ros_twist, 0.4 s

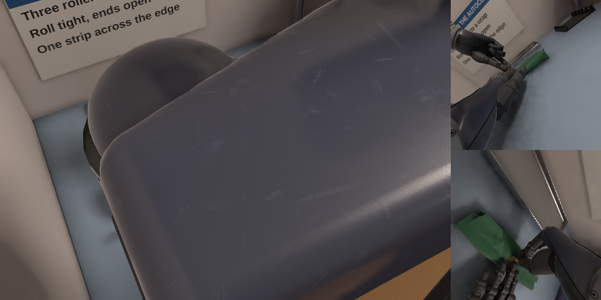R 503 42 897, -38 -38 -84, 92 -7 -39, 0, tips 15 40 125, 24 48 125, 8 49 127, -10 43 56, -22 41 51. L 388 31 817, 38 -1 -92, -92 1 -38, 31, tips 56 -104 74, 27 -143 96, 4 -156 99, -18 -145 97, -40 -123 85. Base. Camera -123 266 1643, 57 -25 -78, -44 -90 -3

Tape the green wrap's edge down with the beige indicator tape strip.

right_twist: {linear: {x: 0.000, y: 0.000, z: 0.000}, angular: {x: 0.00, y: 0.00, z: 0.00}}
right_gripper: {position: 0.000}
right_thumb: {thumb_x: 0.000, thumb_y: 0.000, thumb_z: 0.000}
right_index: {index_x: 0.000, index_y: 0.000, index_z: 0.000}
right_middle: {middle_x: 0.000, middle_y: 0.000, middle_z: 0.000}
right_ring: {ring_x: 0.000, ring_y: 0.000, ring_z: 0.000}
right_little: {little_x: 0.000, little_y: 0.000, little_z: 0.000}
left_twist: {linear: {x: 0.000, y: 0.000, z: -0.002}, angular: {x: 0.00, y: 0.00, z: 0.00}}
left_gripper: {position: 0.029}
left_thumb: {thumb_x: 0.000, thumb_y: 0.000, thumb_z: 0.000}
left_index: {index_x: 0.000, index_y: 0.000, index_z: 0.000}
left_middle: {middle_x: 0.000, middle_y: 0.003, middle_z: 0.004}
left_ring: {ring_x: 0.000, ring_y: 0.000, ring_z: 0.000}
left_little: {little_x: 0.000, little_y: 0.000, little_z: 0.000}
cmd_vel: {linear: {x: 0.000, y: 0.000}, angular: {z: 0.000}}
